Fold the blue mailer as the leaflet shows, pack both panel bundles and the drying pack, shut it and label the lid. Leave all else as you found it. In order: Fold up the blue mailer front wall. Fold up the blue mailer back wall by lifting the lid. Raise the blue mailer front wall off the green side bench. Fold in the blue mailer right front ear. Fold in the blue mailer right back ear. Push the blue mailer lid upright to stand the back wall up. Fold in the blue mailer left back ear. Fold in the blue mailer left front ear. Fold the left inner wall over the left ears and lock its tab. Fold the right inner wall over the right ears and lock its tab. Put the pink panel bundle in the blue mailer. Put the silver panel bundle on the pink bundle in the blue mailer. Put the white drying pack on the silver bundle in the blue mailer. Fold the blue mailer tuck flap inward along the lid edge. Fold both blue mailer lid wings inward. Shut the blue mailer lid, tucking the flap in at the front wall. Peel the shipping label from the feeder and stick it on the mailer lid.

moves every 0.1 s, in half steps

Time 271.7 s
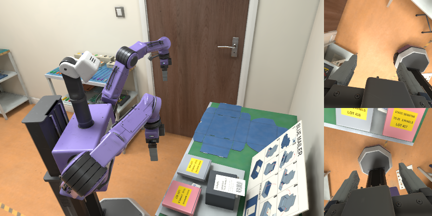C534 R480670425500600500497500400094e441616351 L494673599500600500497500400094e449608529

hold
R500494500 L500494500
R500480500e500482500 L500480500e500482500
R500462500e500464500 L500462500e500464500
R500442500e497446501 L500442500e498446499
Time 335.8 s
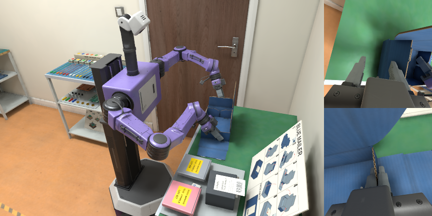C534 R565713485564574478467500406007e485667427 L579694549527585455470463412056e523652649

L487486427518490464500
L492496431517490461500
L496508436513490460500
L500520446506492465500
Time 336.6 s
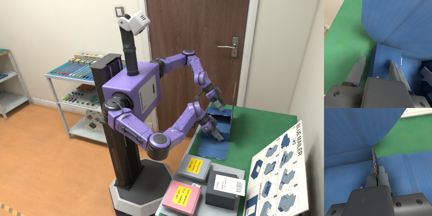C534 R565713485564574478467500406007e485667427 L577699535558575468468484407057e537656637

L507548499534500477500e533526456
L508544506541500480500
L506540510546500480500
L508538515547500481500
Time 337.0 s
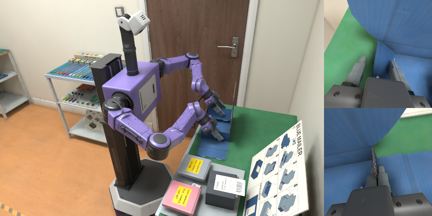C534 R565713485564574478467500406007e485667427 L578705535566572481467506406057e541659630

L508534515547500481500
L507524512536500486500
hold
hold
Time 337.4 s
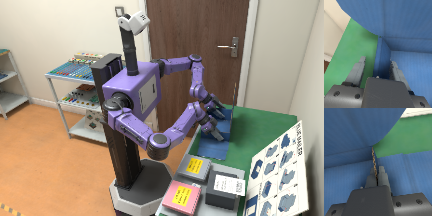C534 R565713485564574478467500406007e485667427 L579708537572569494468524408057e545661624

hold
hold
hold
L504504502502500501460
hold
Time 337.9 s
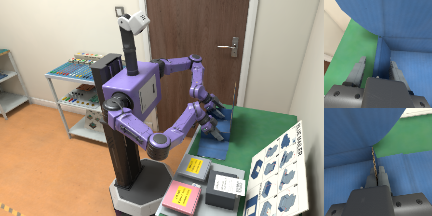C534 R565713486564574478467500405007e485667427 L578708536572570493468524409042e546661623

hold
L507506508
hold
hold
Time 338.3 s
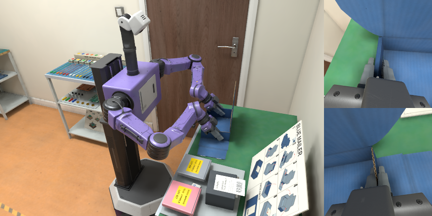C534 R565713486564574478468500405007e485667427 L579708538572570493468524408021e545661624

L502506496
L502512496503500499494
L502518496
L502522496
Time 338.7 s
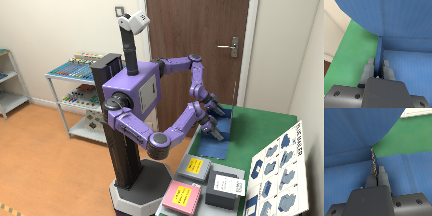C534 R565713486564574478468500405007e485667427 L579708538572569494468525409021e545661624

L502528496
L502534496
L502538496504498502500
L502542496
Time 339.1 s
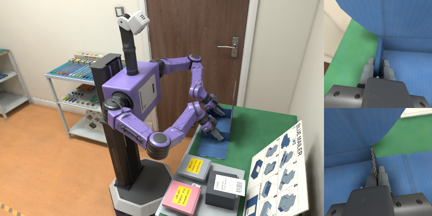C534 R565713486564574478468500405007e485667427 L579709538573568493468524408022e545661624

L502542496
L502540496
hold
hold
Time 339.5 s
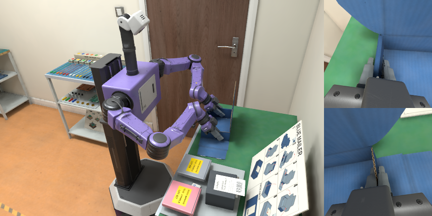C534 R565713486564574478468500405007e485667427 L579710538573568493468524408022e545661624

hold
hold
R504504496
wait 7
R504504496500500500540 L500526491493498510490
R502502496501500503540 L499520488479498516500
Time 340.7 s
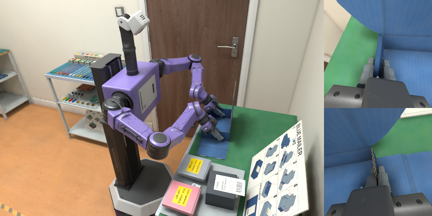C534 R565713486564574478468500405008e485667427 L579710538572569492468523408022e545661625

R491484500506500510540 L498514486467498522500
R476462504513500518517 L499506484463500522490
R465440507517500524500 L500504487472500515491
R459424511520500528500e495456487 L502502492482500509492
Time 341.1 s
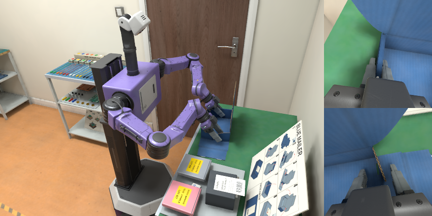C534 R562709486559579481468502405056e485664426 L578711536564574480467503406014e541660630

R456416512521500530500e496454489 L502500496494500504493
R456416512522498533500 L501500503497500501493
R463430493528496534500 L509498518500500500493
R470448470535494533500 L515496537
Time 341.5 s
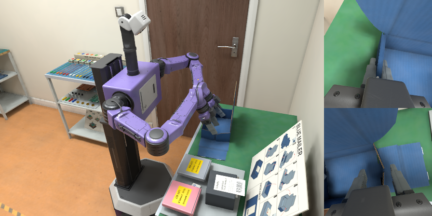C534 R556697487546589491467507406056e484657424 L579711536563574478467500406013e541660631

R477464448539492533500e447502454 L521496548495500502500
R479470438543492530500e443510454 L522498551492500503500
R477478424546492529500e439520456 L519498543487500505500
R475486412546492525500e426522452 L514500529481500506500
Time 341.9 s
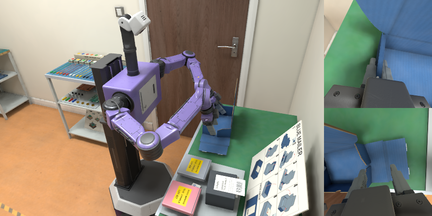C534 R553692479530595512469521407056e476657417 L582710543562574476467497406013e535658639

R470504394541494516500e408530448 L510500521479500507500
R465524380536496504500e390540448 L506500514476500508500
R461538371532500494500e379540451 L505500513476500508500
R460544373528502489500e379536460 L505498512479500507500
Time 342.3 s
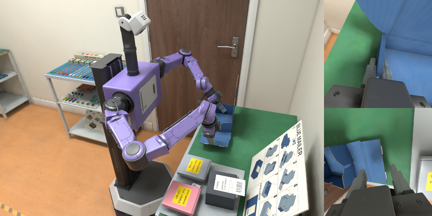C534 R548693463525592532470538413056e461662409 L583710546559574467467485407013e529657644

R469536404 L504498511484500505500
R482522442 L502498505
R493510474504500497500 L501500503
hold
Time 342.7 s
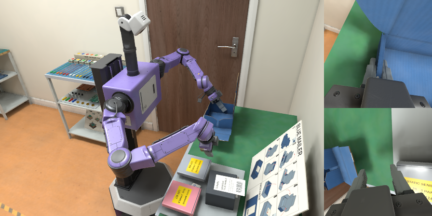C534 R544697451528588539471546416056e450665406 L583710547558573463468478408013e526656647

hold
hold
hold
hold
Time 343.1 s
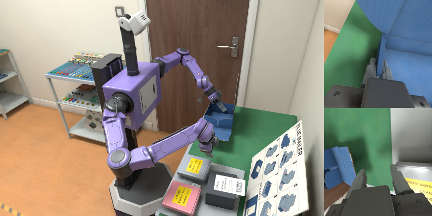C534 R544698451529588539471547416056e449665406 L584710547558573462468478408013e526656647

R499500502
R496500503 L499500502
hold
hold
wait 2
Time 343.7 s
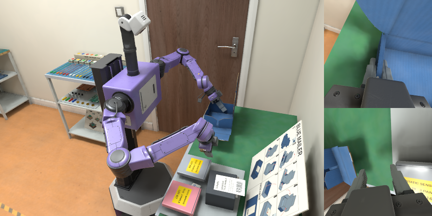C534 R544698451529588539471547416056e449665406 L584710548558573462468478408013e526656647

R506520519
R515538537500502500500
R520556554
R524560561500504500500e532530516
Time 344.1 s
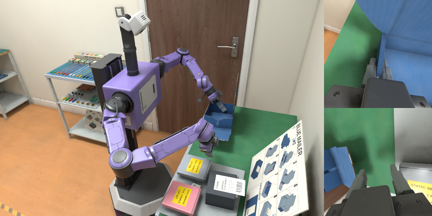C534 R545702455529588539470547417056e451666407 L583710548558573463468478408013e526656647

R524554568499504497500e533534519
R527538571499506493500e533530519 L500498500501500498500
R524510568498506490500e532518516 L502502496511500496500
R524482559497506487500e530504512 L504504491522502491500
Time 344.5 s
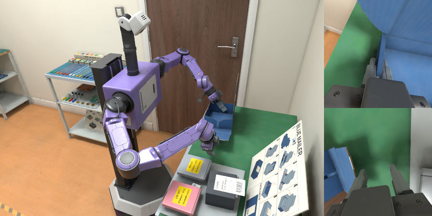C534 R549708464531587538469547417054e456671409 L584711548559573464468481407014e526656647

R522462555496506489500e530496511 L504504482529502490500
R522454551495508488500 L505506480532504489500
R525450553491508487500 L504506487524504492500
R529450559488510483500 L502506492
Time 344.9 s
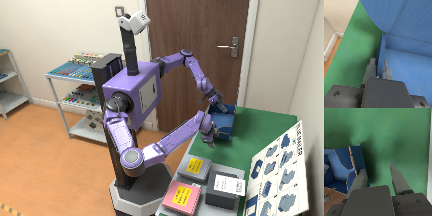C534 R552702472537586534469547417055e461670411 L585711547563574475466497406014e532657641

R533452568485510481500 L501506494
R536458571480510481500e567482531
R539466575475510483500e578482541
R538470572470510483500e582478547
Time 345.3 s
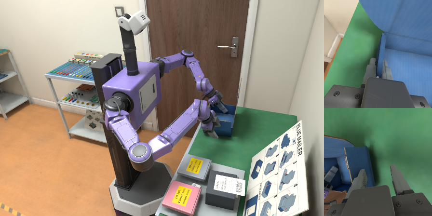C534 R557696482546585525469542415056e470667415 L585711546563574477466500406013e533658640

R538476568466510483500e584472555
R537484565462510481500e583468561
R536496558463510480500e575474561
R537508552464510478500e565484559
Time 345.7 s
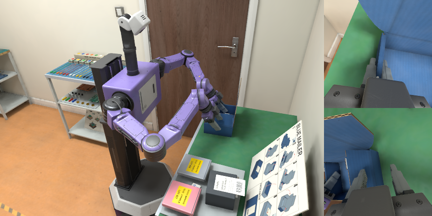C534 R562693492555583507467529410056e482662423 L585711546563574477466500406013e533658640

R531522542471508477500e549500551
R527534531479506479500e532512538
R522544520479504483500e522520531
R515548510476504486500
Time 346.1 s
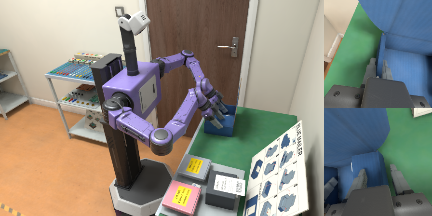C534 R566696497563577493466520408056e488663430 L585711546563574477466500406013e534658640

R511548501467502495500
R505548494459502502500
R501544489454500508500
R498540486452500512500e532494547
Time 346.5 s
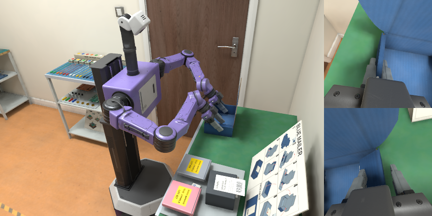C534 R567703498565573479466503406056e492663435 L585711546563574477466500406013e534658640

R495536482450500515500e529496545
R495530482453500515500
R497522487463500511500
hold
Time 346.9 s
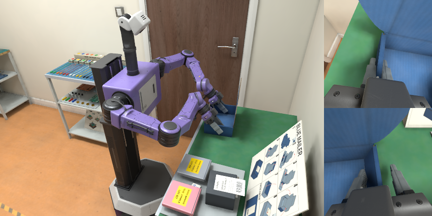C534 R567707496561570462467479408056e496662442 L585711546563574477466500406013e534658640

hold
hold
R500504496
hold
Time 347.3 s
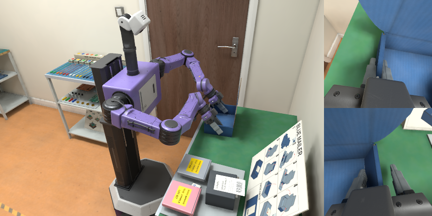C534 R567708496560569459467475409057e497662443 L585711546563574477466500406013e534658640

R500504496499500502460
hold
hold
hold
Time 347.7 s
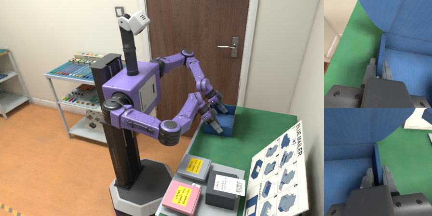C534 R566708495560569460467476409021e497662442 L585711545563574477465500406013e534658640

hold
R504502497496502503500
R504504497
R504508497497502501494
R504514497
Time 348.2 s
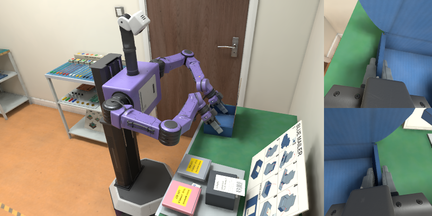C534 R566708495560569460467475409021e497662442 L585711545563574477466500406013e534658640

R504520497
R504526497
R504530497
R504536497498502504500
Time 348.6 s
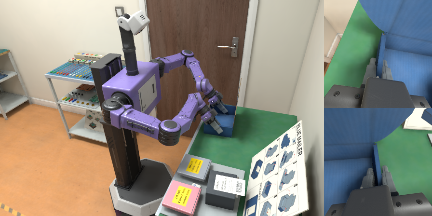C534 R566708495561569460467476409021e497662442 L585711545563574477466500406013e534658639

R504540497
R503542499497502505504
R503540499
R503536499497502505490
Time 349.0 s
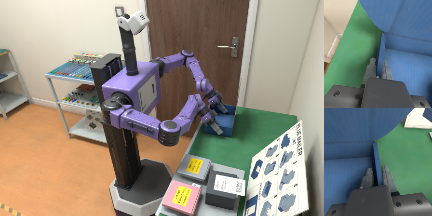C534 R566710495561569460467476409023e497663442 L585711545563574477466500406013e534658639

Re501518507
hold
hold
hold
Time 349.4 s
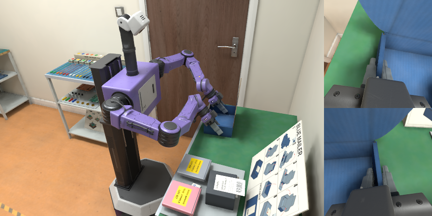C534 R566710495561569461467477409022e497664442 L585711545563574477466500406013e534658639

hold
hold
R504524502509502500500
R505518507523502498500 L503504504
R506510510536502495500 L503502504
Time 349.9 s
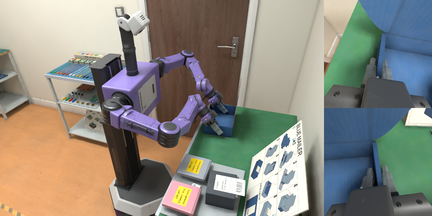C534 R566710495561570463466481408020e496664441 L585711545563574477466500406013e534658640

R508502506541502494490e470514456 L504500497
R512496477532502494491e463512448 L509494469
R516488441520502496492e458502441 L514488436
R517486406508502497493e451494436 L517486402
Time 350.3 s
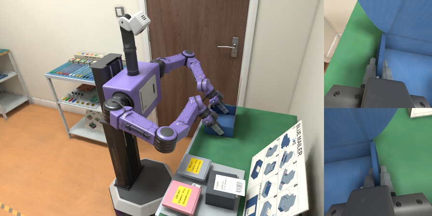C534 R568710494563574476466499406014e491665434 L586711543563574477466500406013e536658637

R516490387503504499493e449490437 L517488384500502500500e570520399
R515494380500504500493e447492440 L516494376500504500500
R516498381500504500500e445496444 L518498377
R516498381 L518500377
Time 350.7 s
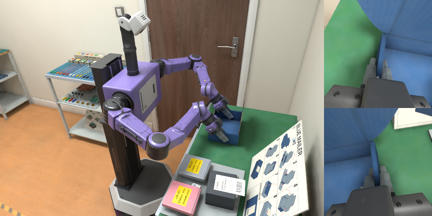C534 R570709477563574476465500406013e483664424 L589709526562575477465500406013e546661622

R517500379500504500500 L518502377498504499500
R516506381 L518506377
R516514387 L517514385
R511514419 L513514415
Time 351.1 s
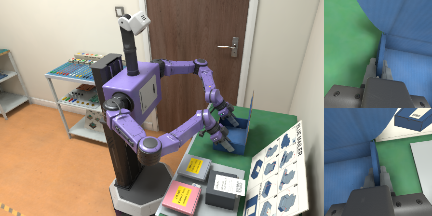C534 R573710459563574476464500407013e475663417 L592710508562575476464500407013e552662605

R507510450
hold
L499502493500502500500
hold
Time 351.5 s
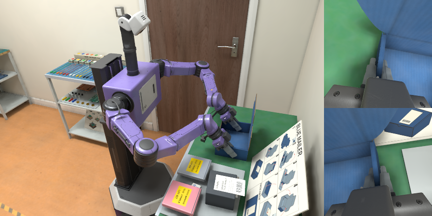C534 R573711453563574476464500407013e473663416 L593711502562574475464500407013e554663599

hold
hold
R500502500500502500515 L499502497500502500515
Re503508504
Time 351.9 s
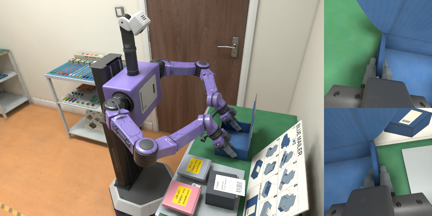C534 R573711453563574475464500407015e472663416 L593711502562574476464500407015e554663598

hold
hold
R500494500501500503500 L499494502
R494466504503500508500 L493462505503500508500e502486501
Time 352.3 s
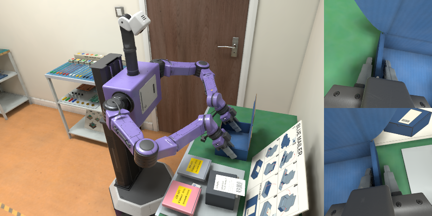C534 R573711453562574475463500407028e473664416 L593711501562574475463500407028e554663598

R486434506506500514500 L481424506505500516500e504468502
R475406505508500520500 L465396498508498524500e507448486
R465398498510498525500 L447392485509496531500e509438464
R451414478510492529500 L426416456507492535500e510444436
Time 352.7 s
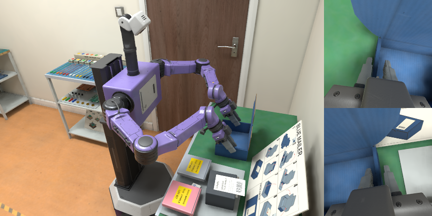C534 R571700453556580478463500407028e473658415 L589699502555581478464499407028e554657597

R440440455512488535500 L408448430504490538500e508456412
R430466434511484537500e466470479 L394474412502488537500e500466397
R423482422513482538500e436484466 L390488403502486537500e494472390
R418490417513480538500e434492467 L388492402502484537500e487472386
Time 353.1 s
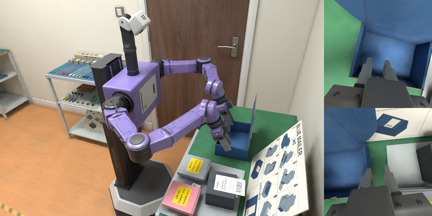C534 R562692446542589485469499405028e467653411 L575693490540590482469494405028e555651584

R417492414514480536500e435492470 L387492399501484538500e481478390
R416494412513480538500e441492475 L387492399499484538500e474480387
R416496412513480538500 L385494399499486538500e467484390
R416496412513480538500 L387496399499486538500e462490396
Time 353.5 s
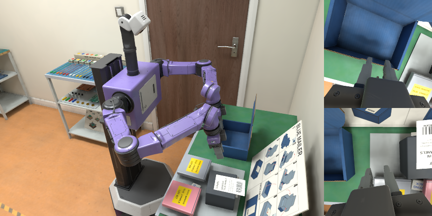C534 R549691433526596495479501402028e457652407 L558692475523596485479490403028e552647567

R416498412511480537500 L387498399499486538500e455494393
R416502412511480537500 L387502399499484538500e449502396
R419506415512480535500 L391504404498486535500e446506402
R440506437509486527500 L417506428498488526500e458508432
